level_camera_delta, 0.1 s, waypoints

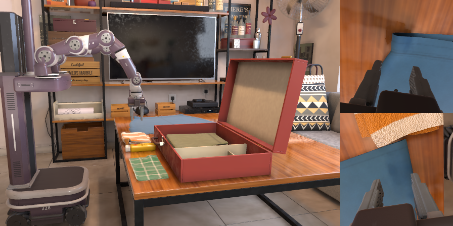R -191 333 1633, 0 100 0, -98 0 -22, 46. L -241 335 2027, -1 100 0, 97 1 23, 46. Base. Camera 423, 0 18 98, 100 0 0

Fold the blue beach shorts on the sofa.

R494531492 L502530505 B500501500
